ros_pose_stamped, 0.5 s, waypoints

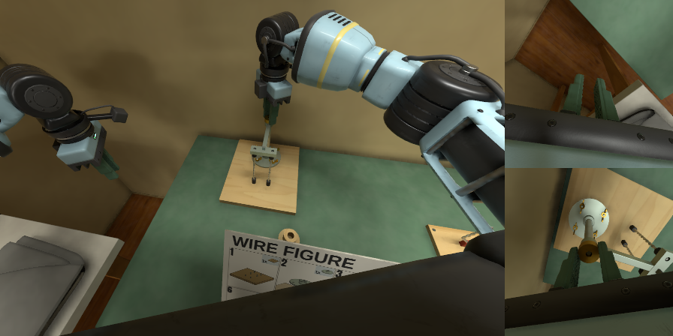R 650 -144 186, 0 1 -100, -97 -23 0, 27. L 538 281 162, -1 0 -100, -99 -17 1, 17. Base. Head -10 52. Camera 201 -13 532, 61 -11 -79, -17 -98 0
right_pose: {position: {x: 0.6496, y: -0.1439, z: 0.1859}, orientation: {x: -0.783, y: 0.622, z: 0.003, w: 0.002}}
right_gripper: {position: 0.0269}
left_pose: {position: {x: 0.5384, y: 0.2810, z: 0.1615}, orientation: {x: 0.764, y: -0.645, z: -0.006, w: 0.003}}
left_gripper: {position: 0.0170}
base: {forward: 0.0000, left: 0.0000, turn_left: 0.000}
head: {pan: -0.174, tilt: 0.907}

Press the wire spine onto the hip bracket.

right_pose: {position: {x: 0.6496, y: -0.1440, z: 0.1958}, orientation: {x: -0.785, y: 0.620, z: 0.003, w: 0.002}}
right_gripper: {position: 0.0369}
left_pose: {position: {x: 0.5384, y: 0.2809, z: 0.1615}, orientation: {x: 0.764, y: -0.645, z: -0.006, w: 0.003}}
base: {forward: 0.0000, left: -0.0004, turn_left: 0.000}
